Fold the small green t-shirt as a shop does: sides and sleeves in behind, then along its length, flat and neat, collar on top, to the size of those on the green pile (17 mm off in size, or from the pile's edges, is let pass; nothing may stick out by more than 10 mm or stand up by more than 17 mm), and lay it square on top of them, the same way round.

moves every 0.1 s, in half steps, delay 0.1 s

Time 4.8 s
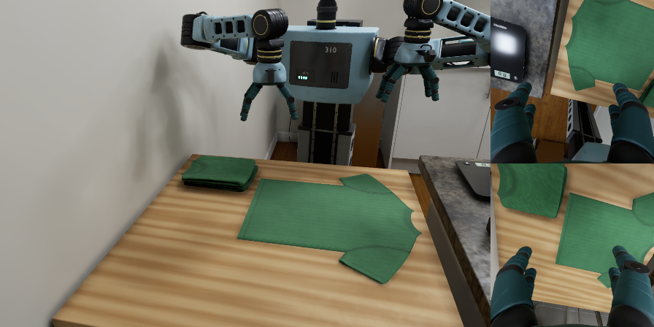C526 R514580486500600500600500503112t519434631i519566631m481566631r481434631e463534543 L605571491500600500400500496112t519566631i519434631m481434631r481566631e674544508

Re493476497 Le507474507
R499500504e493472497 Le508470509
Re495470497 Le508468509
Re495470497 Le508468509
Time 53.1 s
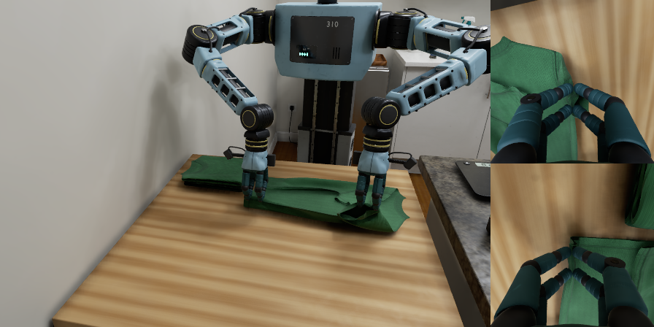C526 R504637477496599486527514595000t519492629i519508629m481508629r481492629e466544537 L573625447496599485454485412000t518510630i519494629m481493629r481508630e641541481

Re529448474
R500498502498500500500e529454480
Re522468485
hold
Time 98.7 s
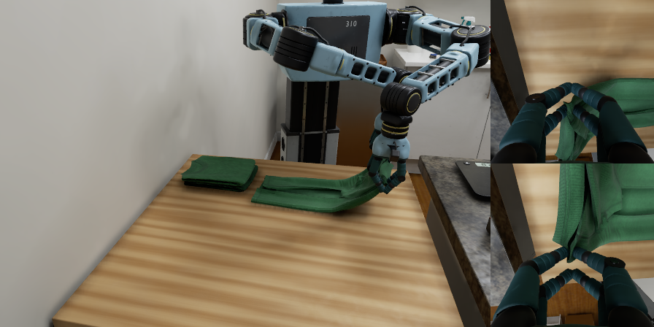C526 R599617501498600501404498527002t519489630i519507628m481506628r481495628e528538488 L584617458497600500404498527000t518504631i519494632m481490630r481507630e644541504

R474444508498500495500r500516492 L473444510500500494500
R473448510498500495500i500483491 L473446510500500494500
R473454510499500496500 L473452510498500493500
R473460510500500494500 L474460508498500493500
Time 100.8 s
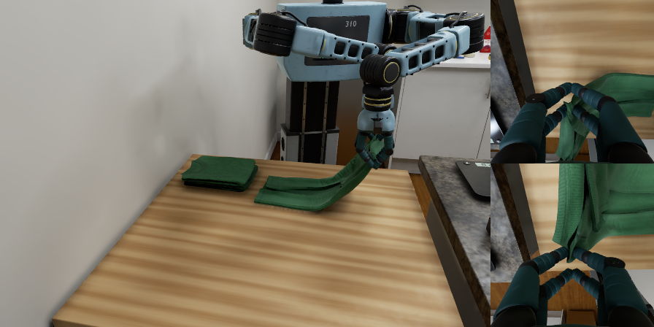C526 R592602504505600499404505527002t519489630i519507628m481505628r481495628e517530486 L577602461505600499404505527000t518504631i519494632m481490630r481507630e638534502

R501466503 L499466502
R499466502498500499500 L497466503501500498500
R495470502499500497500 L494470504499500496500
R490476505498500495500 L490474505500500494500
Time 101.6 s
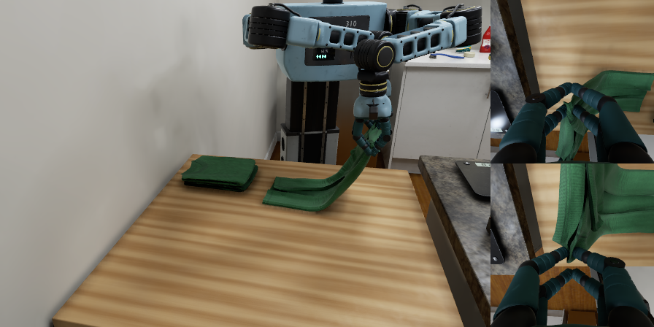C526 R589595505509600498404509527002t519489630i519507628m481505628r481495628e511527486 L574595462509600498404509528000t518504631i519494632m481490630r481507630e634530502

R459514514499500496500 L459514514498500493500
R459520514499500496500 L457520515
R459524515498500493500 L457524515498500493500
R459524514 L459524514498500495500
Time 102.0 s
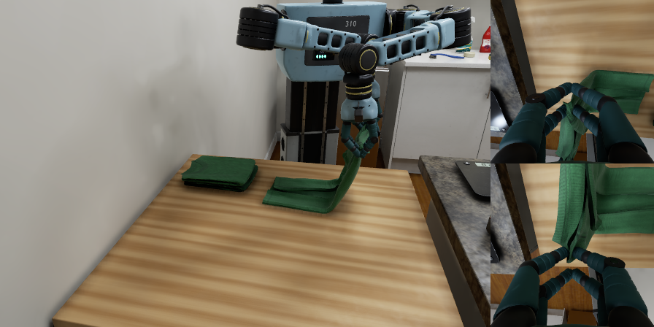C526 R582598507512599497404512527002t519489630i519507628m481505628r481495628e505528486 L567598464513599497405513528000t518504631i519494632m481489630r481507630e627531501

R461524514498500493500 L464522513498500495500
R466520512 L468518512498500495500
R473516510499500496500 L473514512498500495500
R483510507 L482510509
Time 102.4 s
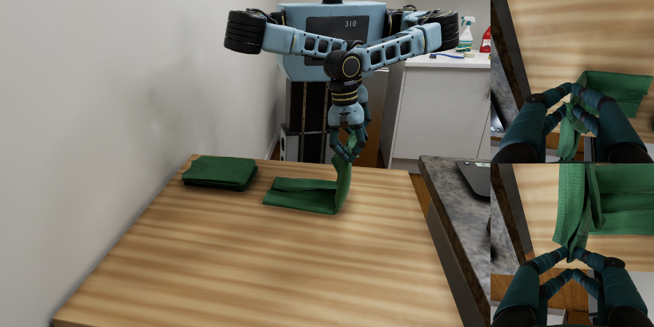C526 R577601508515599496405516527002t519489630i519507628m481505628r481495628e499529487 L562601465515599497405516527000t518504631i519494632m481489630r481507630e622533501

L492504506499500497500
hold
hold
hold
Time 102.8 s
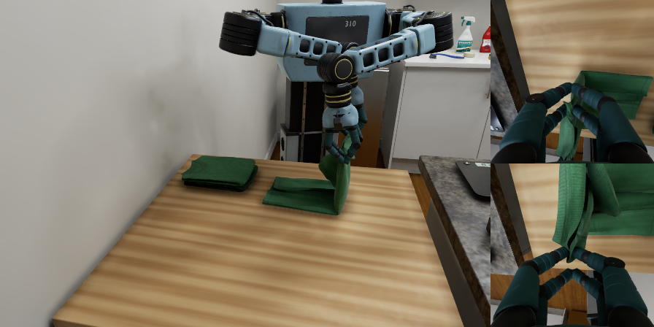C526 R575602508516599496405516527002t519489630i519507628m481505628r481495628e497530487 L560602466517598496405517527000t518504631i519494632m481489630r481507630e618533501

hold
hold
R501498503
R503498503
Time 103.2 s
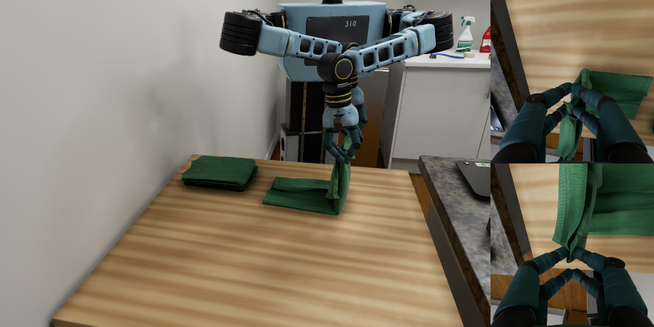C526 R575602508516599496405516527002t519489630i519507628m481505628r481495628e497530487 L560602466517598496405517527000t518504631i519494632m481489630r481507630e618533501

hold
hold
hold
hold
R501500503499500497500
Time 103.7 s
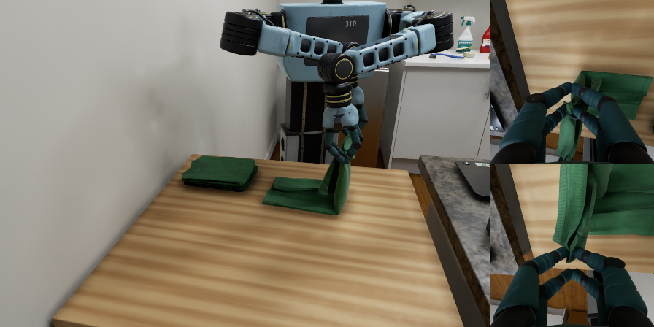C526 R576602508516599496405516527002t519489630i519507628m481505628r481495628e497530487 L560602466517598496405517527000t518504631i519494632m481489630r481507630e618533501

hold
hold
R499498502500500500500
hold
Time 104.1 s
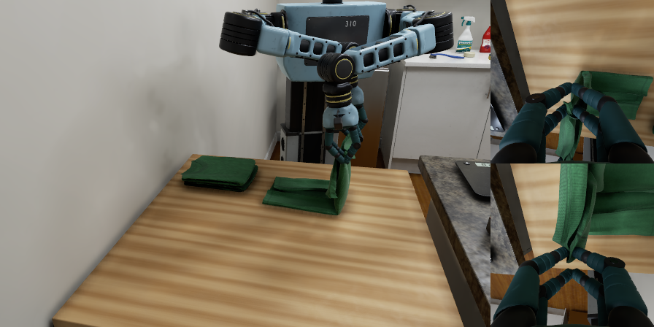C526 R576602508517598496405517527002t519489630i519507628m481505628r481495628e496530487 L560602466517598496405517527000t518504631i519494632m481489630r481507630e618533501

R501498503
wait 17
L502500501
L504500501 B500500498
R504500501500498500500 L506500500500498500500 B500500497
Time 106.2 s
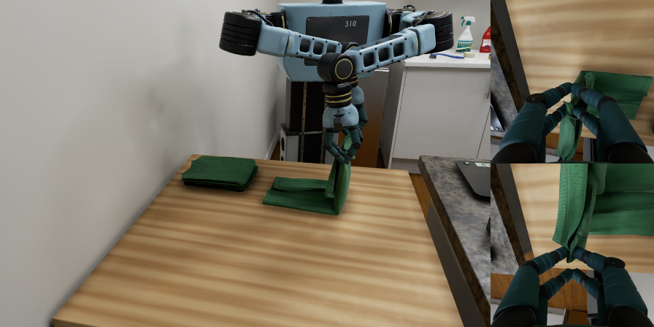C526 R576602508517599496405517527002t519489630i519507628m481505628r481495628e496530487 L560602465517598496405517527000t518504631i519494632m481489630r481507630e618533501

R506500502 L508498501 B499500495
R508500503 L510498501500496500500 B499501495
R508498503500496500500 L513498500 B499501493
R509498503 L516498501500496500500 B499501493
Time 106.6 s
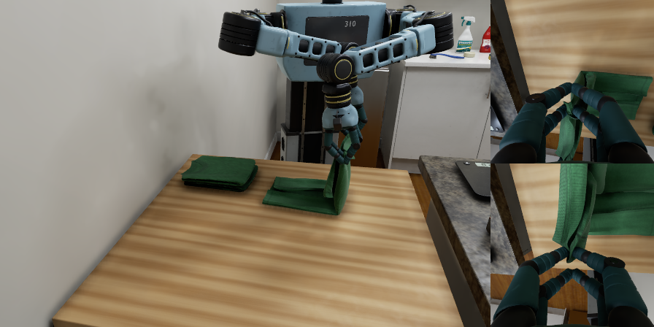C526 R575602509517599496405517527002t519489630i519507628m481505628r481495628e496530488 L560602466517598496405517527000t518504631i519494632m481489630r481507630e619533501

R510500501500496500500 L517500499500496500500 B499501491
R511500499500496500500 L518500497500496500500 B499501490
R513500500500494500500 L520498498500494500500 B499501489
R515498500500494500500 L524498497500494500500 B498501488
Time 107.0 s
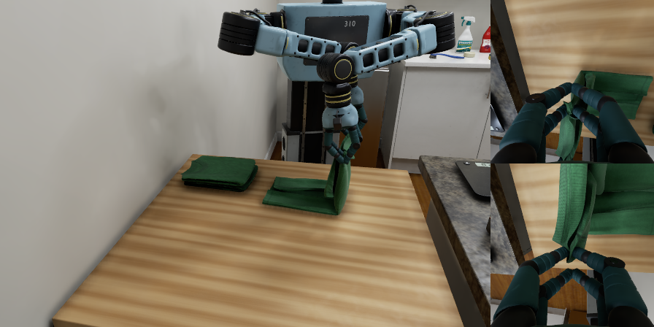C526 R575602508517599496405517528002t519489630i519507628m481505628r481495628e495530490 L560602466517598496406517528000t518504631i519494632m481489630r481507630e619533499

R514498502498492499500 L526498497500494500500 B498501487
R516498501498492499500 L528498497500494500500 B498501486
R516500500498492499500 L528498497500492500500 B498501485
R519500499500492500500 L530500496500492500500 B498501484
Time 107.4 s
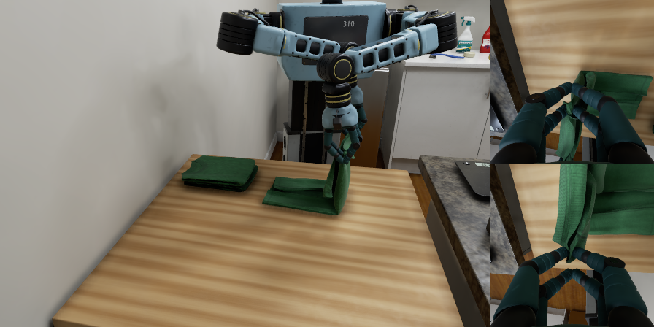C526 R575602509517599496405517527002t519489630i519507628m481505628r481495628e494530494 L560602466517599496406517528000t518504631i519494632m481489630r481507630e619533498

R518500500500492500500 L532500496500490500500 B498502483
R521498499500492500500 L532498495500490500500 B498502482
R520498500500490500500e517496498 L536498494500490500500 B498502481
R522498501500490500500e519496496 L538498494500490500500e527494500 B498501481
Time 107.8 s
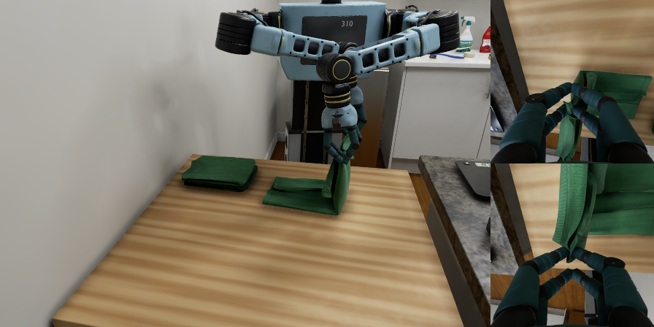C526 R575602509517599496405517528002t519489630i519507628m481505628r481495628e493531498 L560602466517599496405517528000t518504631i519494632m481489630r481507630e620533496

R520500500500490500500 L538498493500490500500 B498502480
R523500498500490500500 L538498493500490500500 B497502479
R523500498500490500500 L539500494500490500500 B497502478
R524500500500488500500 L543500494500490500500 B497502478
